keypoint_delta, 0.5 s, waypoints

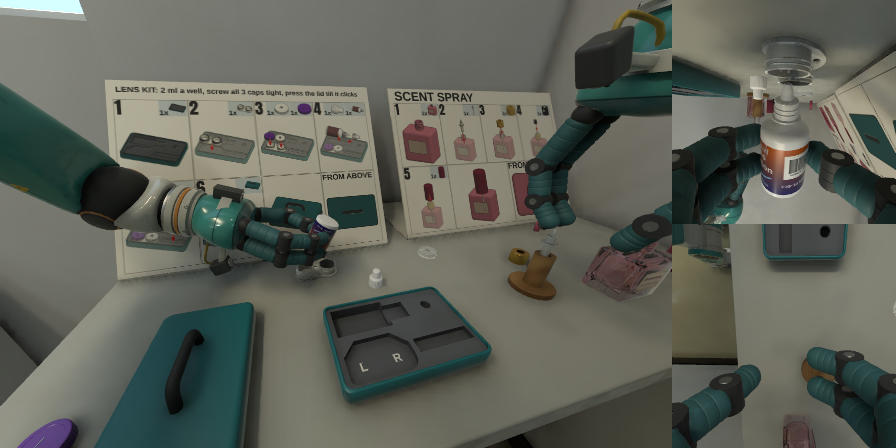R 228 86 181, 0 100 -1, -30 1 95, 32, tips 0 -25 145, 12 24 147, -12 24 147. L -28 151 272, 96 27 11, -11 0 99, 26, tips 0 22 145, 12 -21 146, -12 -21 146. Base. Head -14 26. Camera 216, 0 44 90, 100 0 0

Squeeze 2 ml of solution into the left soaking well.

R500500500501500496499500504t500499500i500500500m500500500 L500500500502500486498500514t500488495i500509497m500509497 B500500500 E498495
